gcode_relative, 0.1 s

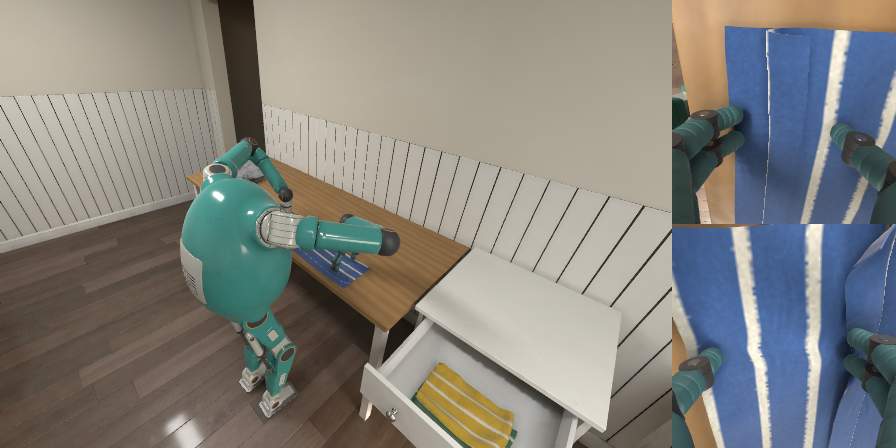R 374 -174 817, -2 -1 -100, -100 -1 2, 100, tips 0 -59 145, 12 58 146, -12 58 146. L 325 207 817, -2 0 -100, 100 1 -2, 71, tips 0 47 145, 12 -41 147, -12 -41 147. Base. Camera -398 -843 1666, 62 59 -52, 71 -70 5

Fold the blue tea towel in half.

T1 G91 G1 X-0.9 Y0.6 Z-0.3 A0.0 B0.0 C0.0 S111.3
T1 M100 (thumb) 0.0 1.3 -0.1
T1 M100 (index) 0.0 -1.9 -0.1
T1 M100 (middle) 0.0 -2.1 0.0
T2 G91 G1 X-0.7 Y-0.1 Z0.1 A0.0 B-0.4 C0.0 S80.1
